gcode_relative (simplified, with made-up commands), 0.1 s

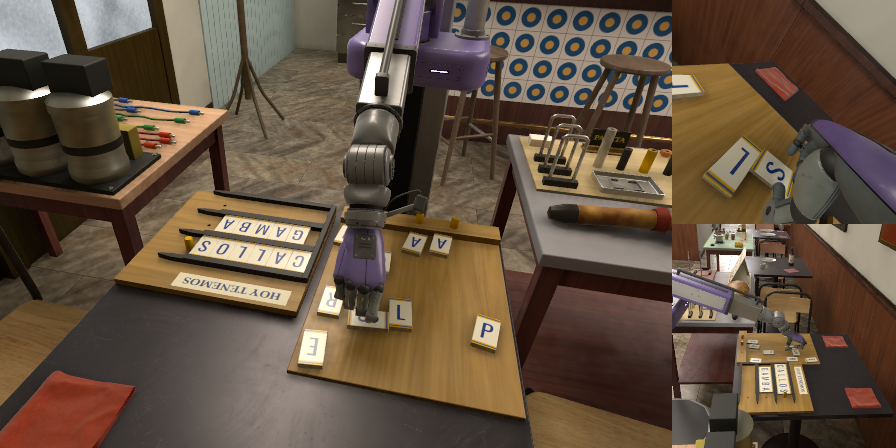R 724 86 33, 0 0 -100, 98 20 0, 21, tips 16 20 105, 17 76 105, 6 36 87, -9 32 78, -18 32 70. Base. Camera 1223 161 545, -80 -21 -57, -28 96 3

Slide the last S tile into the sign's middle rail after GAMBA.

G91 G1 X0.0 Y0.0 Z0.0 A0.0 B0.0 C0.0 S21.0
